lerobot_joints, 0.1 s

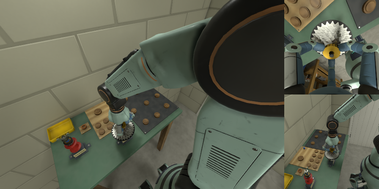R joints -15 -1 127 -3 46 169, 321 88 140, 0 0 -100, -88 -48 0, 34, tips 0 -25 132, 22 12 132, -21 12 132. Torso joints 262. Base. Camera 39 163 645, 57 -40 -71, -58 -82 0
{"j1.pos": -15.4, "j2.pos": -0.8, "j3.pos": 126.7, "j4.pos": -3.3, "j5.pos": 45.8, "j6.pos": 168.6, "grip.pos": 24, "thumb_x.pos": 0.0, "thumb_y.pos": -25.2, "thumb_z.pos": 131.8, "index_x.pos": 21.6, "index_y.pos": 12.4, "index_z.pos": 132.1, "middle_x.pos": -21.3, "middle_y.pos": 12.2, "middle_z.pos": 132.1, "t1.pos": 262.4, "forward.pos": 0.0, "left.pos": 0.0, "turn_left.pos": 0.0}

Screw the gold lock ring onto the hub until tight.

{"j1.pos": -15.7, "j2.pos": -0.9, "j3.pos": 126.8, "j4.pos": -4.0, "j5.pos": 45.7, "j6.pos": 168.4, "grip.pos": 14, "thumb_x.pos": 0.0, "thumb_y.pos": -24.2, "thumb_z.pos": 131.8, "index_x.pos": 18.7, "index_y.pos": 11.4, "index_z.pos": 131.1, "middle_x.pos": -19.3, "middle_y.pos": 10.2, "middle_z.pos": 131.1, "t1.pos": 262.5, "forward.pos": 0.0, "left.pos": 0.0, "turn_left.pos": 0.0}
